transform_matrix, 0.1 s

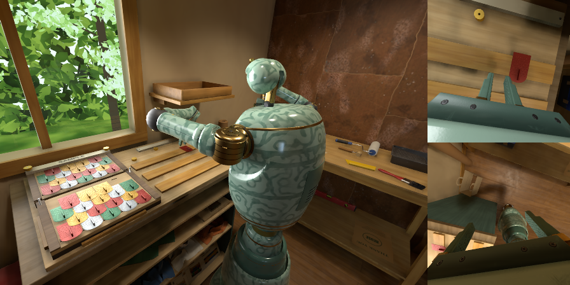R 337 -431 240, 0 1 -100, -86 -50 -1, 110. L 575 46 102, 38 1 -93, 0 -100 -1, 24. Base. Camera -266 687 567, 62 -68 -40, -72 -69 6
right matrix: 0.502 -0.865 0.005 0.337 -0.865 -0.502 0.005 -0.431 -0.002 -0.007 -1.000 0.240; gripper: 0.110
left matrix: 0.926 -0.002 0.377 0.575 -0.004 -1.000 0.007 0.046 0.377 -0.008 -0.926 0.102; gripper: 0.024
base: 0.000 0.000 0.000

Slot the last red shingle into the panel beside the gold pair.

right matrix: 0.502 -0.865 0.005 0.337 -0.865 -0.502 0.007 -0.431 -0.003 -0.007 -1.000 0.240
left matrix: 0.908 0.000 0.420 0.585 -0.003 -1.000 0.007 -0.001 0.420 -0.008 -0.908 0.095
